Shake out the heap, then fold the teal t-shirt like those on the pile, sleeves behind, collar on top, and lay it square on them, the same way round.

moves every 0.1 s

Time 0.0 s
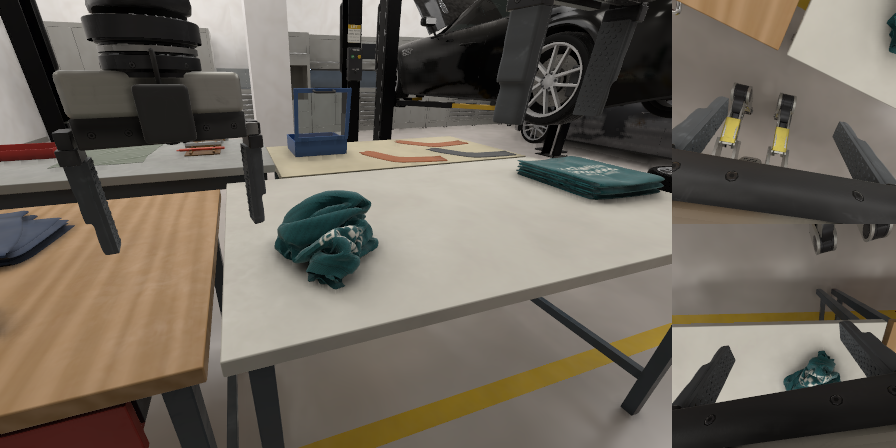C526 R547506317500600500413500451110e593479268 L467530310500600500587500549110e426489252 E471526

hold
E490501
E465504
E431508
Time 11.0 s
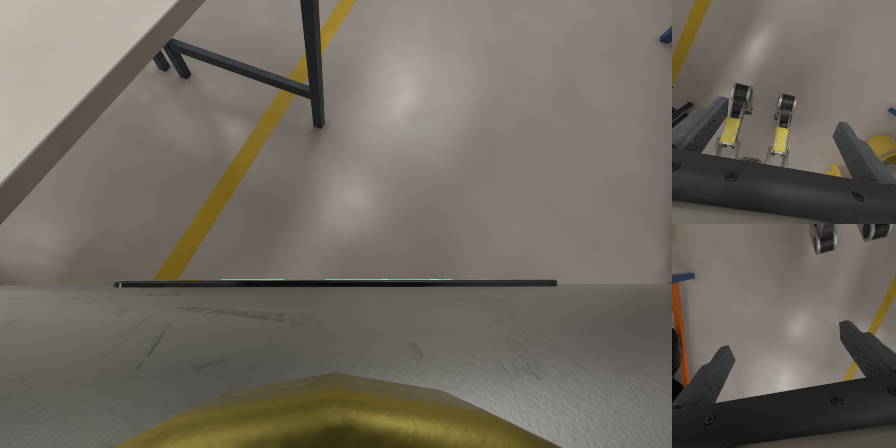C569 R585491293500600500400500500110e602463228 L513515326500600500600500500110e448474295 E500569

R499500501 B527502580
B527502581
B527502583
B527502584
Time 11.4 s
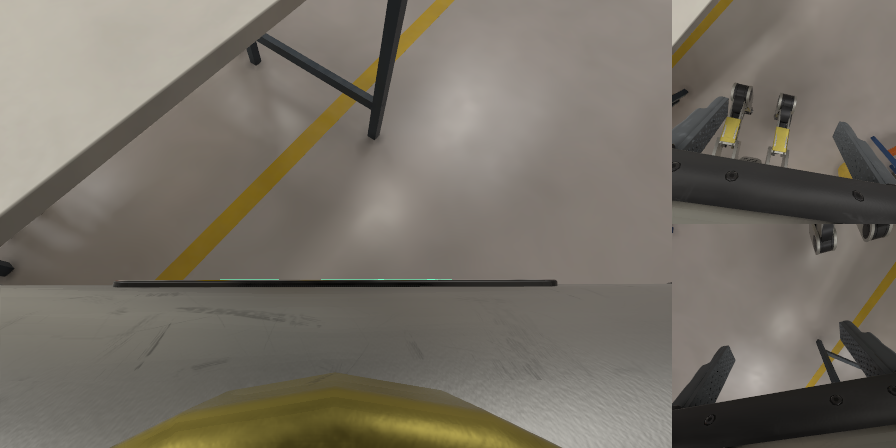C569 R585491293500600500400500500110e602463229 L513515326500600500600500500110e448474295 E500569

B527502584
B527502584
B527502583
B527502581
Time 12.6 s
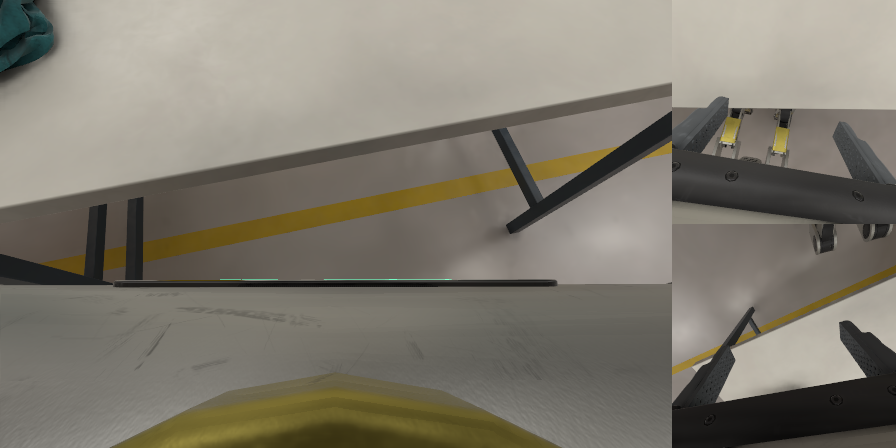C569 R585491293500600500400500500110e602463228 L513515326500600500600500500110e448474295 E500569

B514501542
B512500536
B510500530
R501500499 L501500500 B507500523
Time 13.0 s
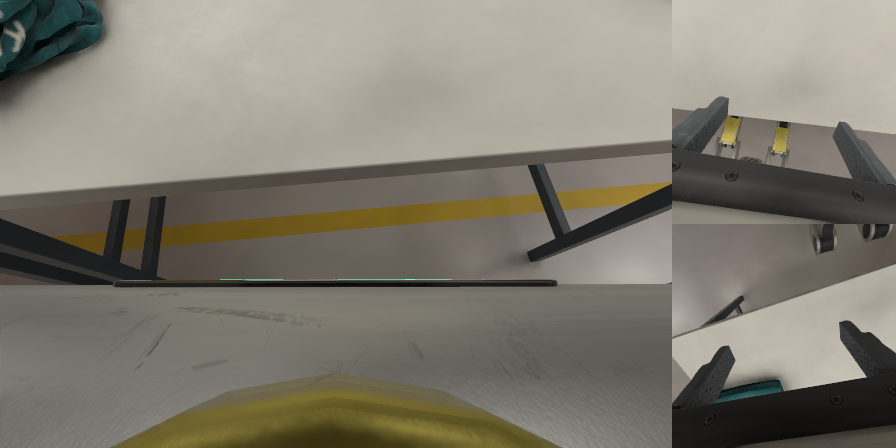C569 R585491293500600500400500500110e602463228 L513515326500600500600500500110e448474295 E500569

B505500516
L501500499 B503500509
L501500500
hold
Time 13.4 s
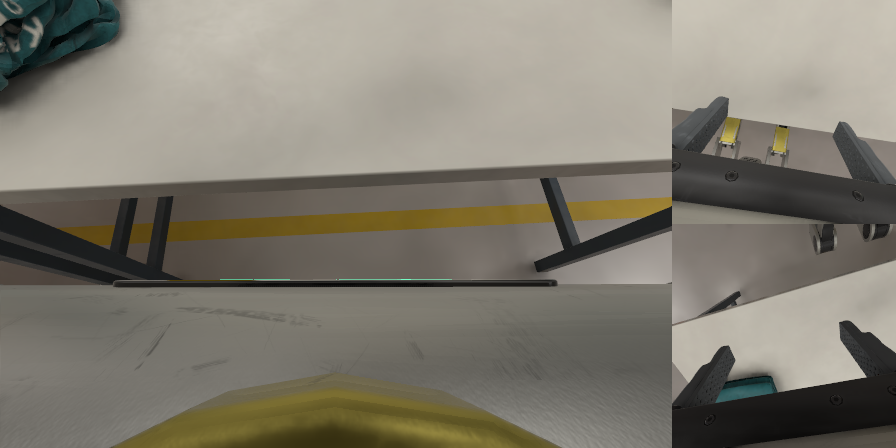C569 R585491293500600500400500500110e602463228 L513515326500600500600500500110e449474295 E500569

hold
hold
hold
R500499500 L500499500
R500496500e500496500 L500496500e500496500
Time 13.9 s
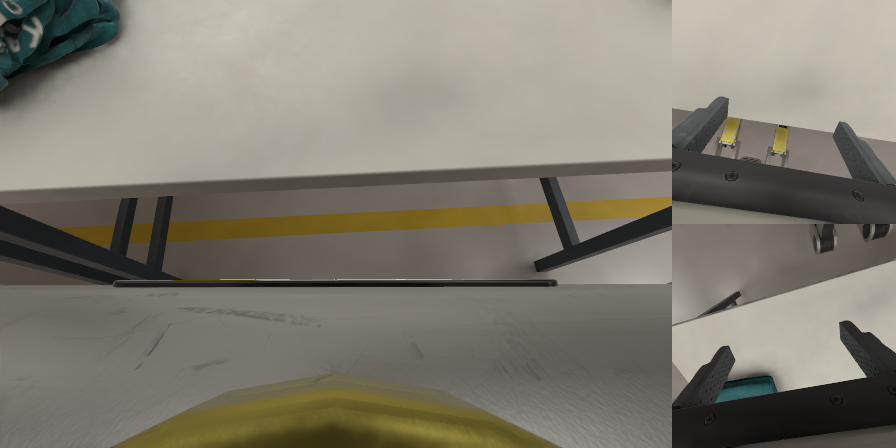C569 R585491293500600500400500500110e602463228 L513515326500600500600500500110e449474295 E500569

R500492500e500491500 L500491500e500491500
R500487500e500486500 L500487500e500486500
R500482500e500482500 L500483500e500482500
R500478500e500479500 L500478500e500479500
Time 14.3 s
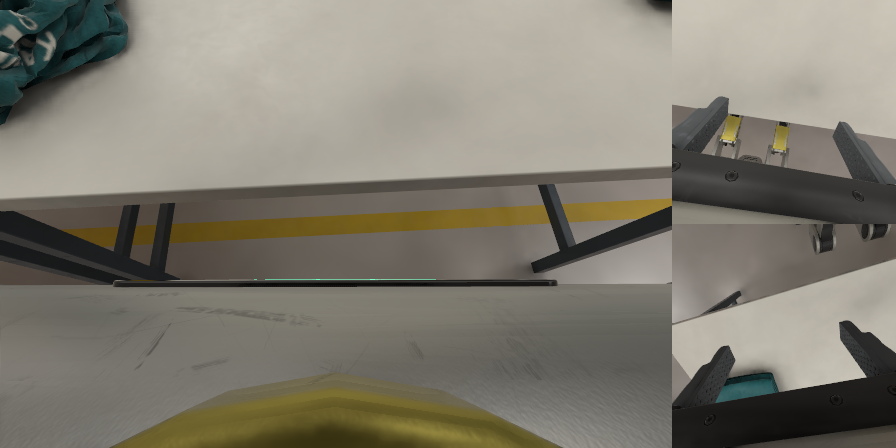C569 R585491293500600500400500500110e602463228 L513515326500600500600500500110e449474295 E500569

R500475500e499477501 L500474500e501478499
R500475500e498478501 L500474500e501478499
R500477500e499479500 L500478500e501479500
R500479500e500480500 L500480500e500480500
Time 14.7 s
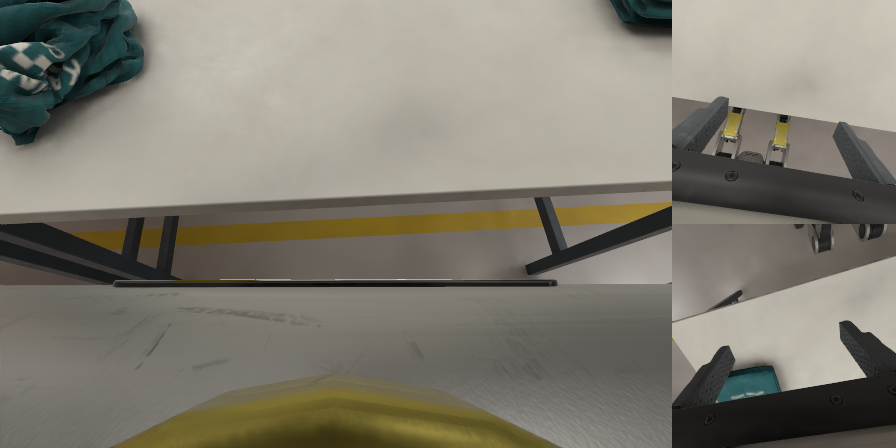C569 R585489293500600500400500500110e601463229 L513513326500600500600500500110e449473295 E500569

R500480500e500480500 L500480500e500480500
R500481500e501480500 L500481500e500480500
R500480500e500480500 L500480500e500479500
R500480500e500480500 L500481500e500480500
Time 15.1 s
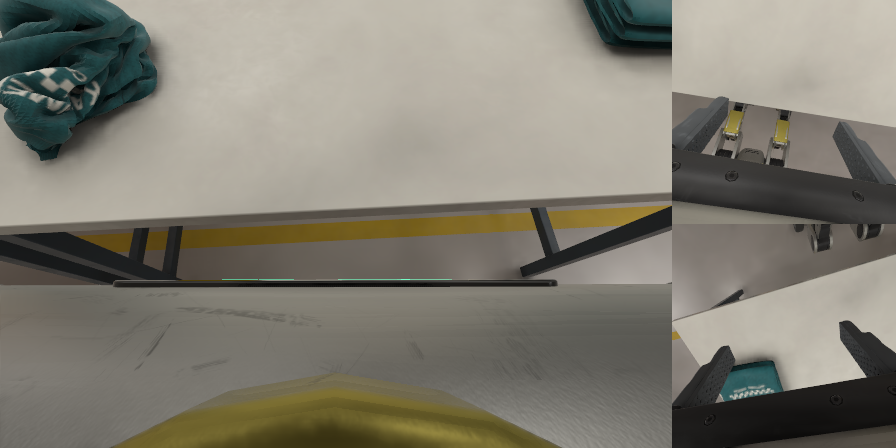C569 R585489293500600500400500500110e601463229 L513513326500600500600500500110e449473295 E500569

R500479500e500480500 L500479500e500480500
R500480500e500480500 L500480500e500480500
R500481500e500480500 L500481500e500480500
R500480500e500480500 L500480500e500480500
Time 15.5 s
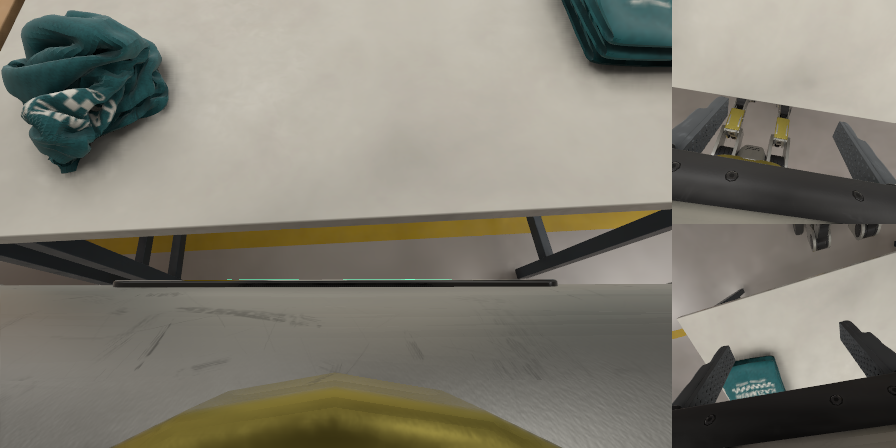C569 R585489293500600500400500500110e601463229 L513513326500600500600500500110e449473295 E500569

R500480500e500480500 L500480500e500480500
R500480500e500480500 L500480500e500480500
R500481500e500480500 L500481500e500480501
R500481500e500480500 L500480500e500480501
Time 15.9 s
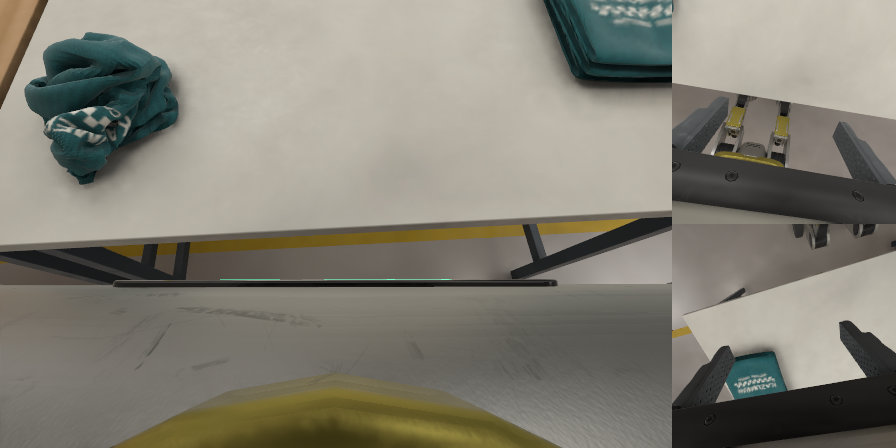C569 R585489293500600500400500500110e601463229 L513513326500600500600500500110e449473295 E500569

R500481500e500480500 L500480500e500480500
R500479500e500480500 L500479500e500480500
R500479500e500480500 L500480500e500480500
R500480500e500480500 L500481500e500480500
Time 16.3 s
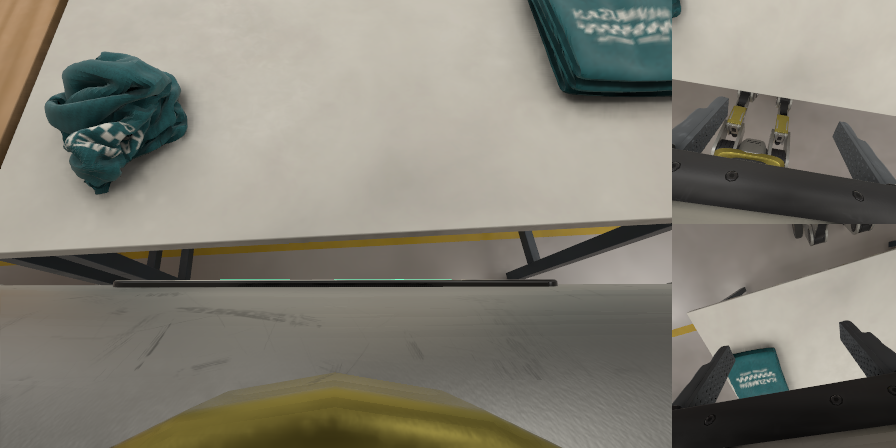C569 R585489293500600500400500500110e601463229 L513513326500600500600500500110e449473295 E500569

R500481500e500480500 L500481500e500480500
R500481500e500480500 L500480500e500480500
R500482500e501481499 L500482500e500480501
R500486500e502482499 L500486500e498481501
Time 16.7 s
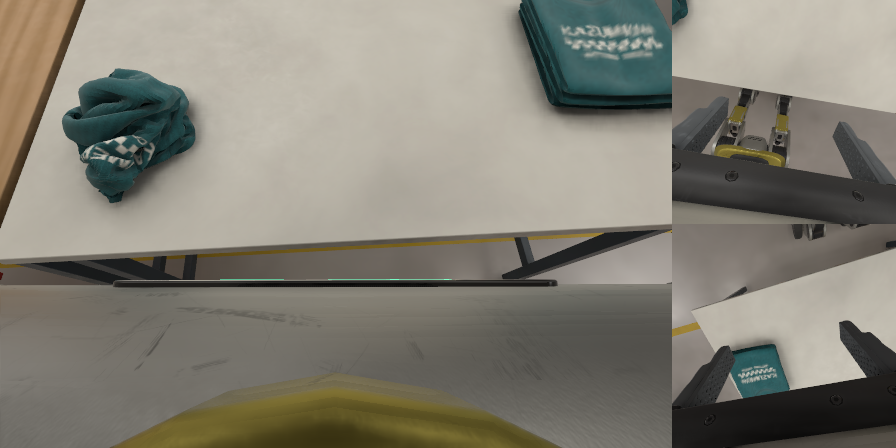C569 R585490293500600500400500500110e601463228 L513514326500600500600500500110e449473295 E500569

R500491500e502487499 L500491500e498487501
R500495500e501494500 L500495500e499494501
hold
hold
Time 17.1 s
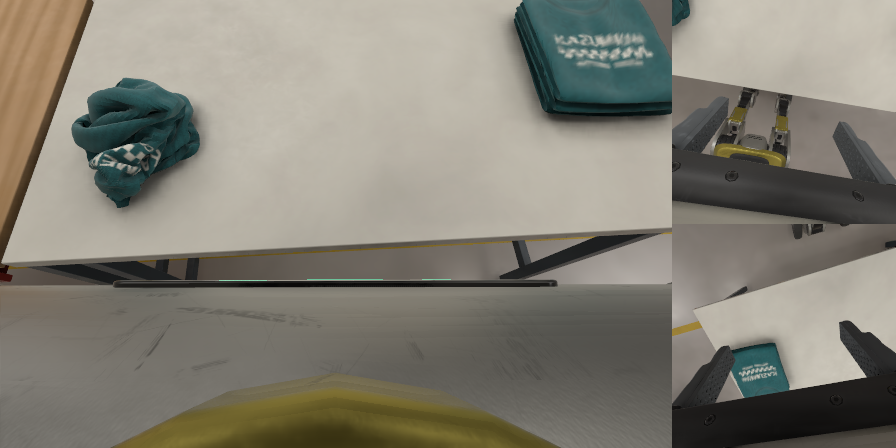C569 R585491293500600500400500500110e602463228 L513515326500600500600500500110e449474296 E500569

E501501
E513494
E539480
E571462
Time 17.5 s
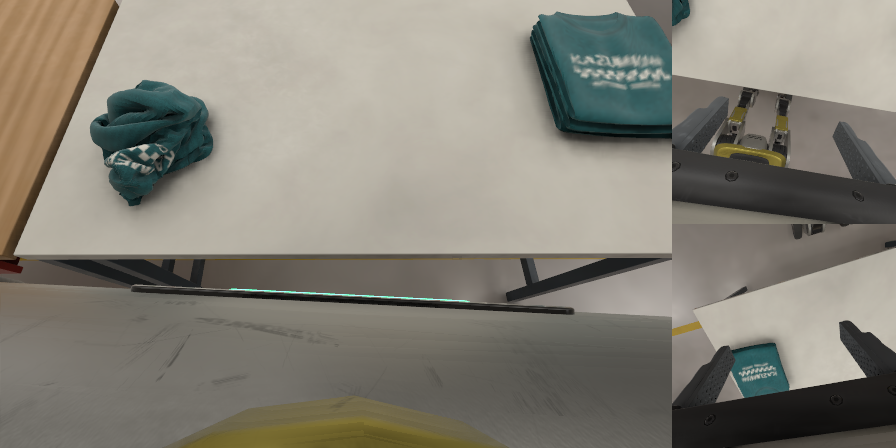C566 R590492284500600500400500509110e601464218 L521516323500600500600500491110e454474299 E505566

E598448
E608442
E599447
E570462
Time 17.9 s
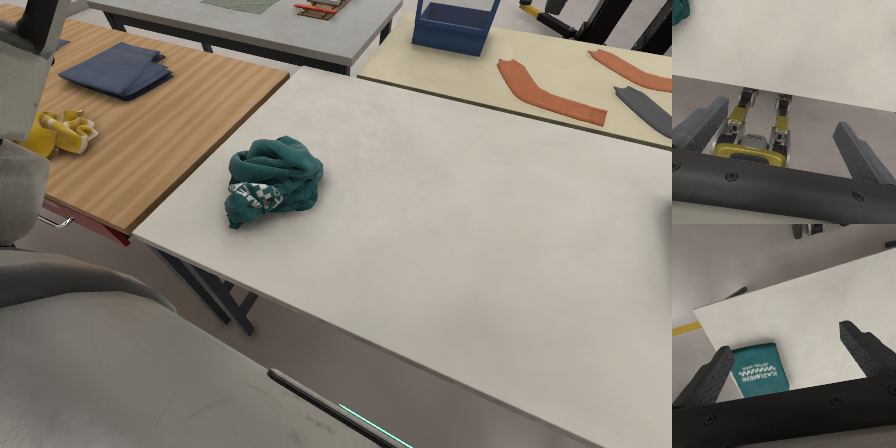C553 R603496238500600500413500550110e585468173 L556520302500600500587500450110e486479308 E530553

hold
hold
hold
hold
hold
